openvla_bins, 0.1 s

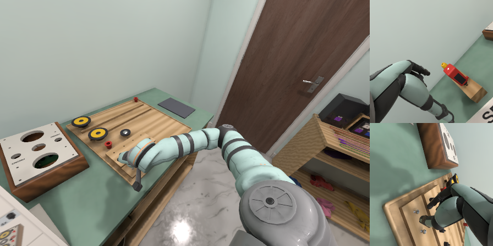R -206 163 509, -4 54 84, -94 -30 14, 10, tips 13 23 105, 13 55 105, 5 36 63. L -607 168 -25, -27 70 66, 77 57 -29, 61, tips 13 11 103, 13 -89 104, 5 -37 63. Base. Head -43 29. Camera 528, 16 -77 -62

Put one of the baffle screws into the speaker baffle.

127 132 132 128 126 128 31 128 128 128 128 128 128 128 128 128 128 128 128 128 128 128 193 128 128 128 128 128 128 128 128 128 128 128 128 128 128
